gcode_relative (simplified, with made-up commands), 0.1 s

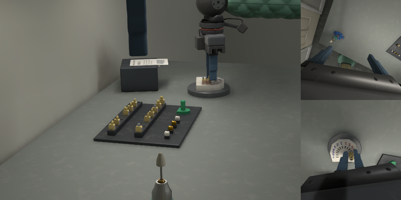R 584 -671 58, 0 1 -100, -13 99 1, 18. L 773 71 319, 0 0 -100, 0 -100 0, 110. Base. Camera 762 698 437, 0 -95 -31, -100 1 -4

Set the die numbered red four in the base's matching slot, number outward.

T1 G91 G1 X3.2 Y3.2 Z7.3 A-0.5 B0.1 C1.3 S23.0
